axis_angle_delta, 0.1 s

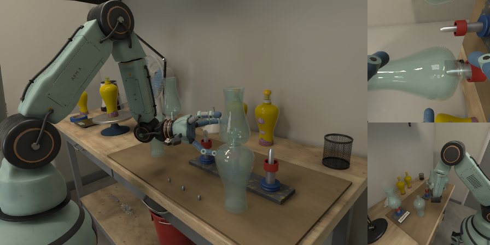R 454 -187 171, 53 -84 3, 49 28 -83, 121, tips 0 -68 146, 59 34 146, -59 35 146. Base. Camera -73 -681 419, 59 75 -29, 77 -63 -7

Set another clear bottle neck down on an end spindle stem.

position: -2.0 3.3 0.0; rotation: -0.47 0.04 -0.88 0.1; gripper: 12.1; thumb: 0.0 -0.1 0.0; index: 0.0 0.1 0.0; middle: 0.0 0.0 0.0
base: 0.0 0.0 0.0
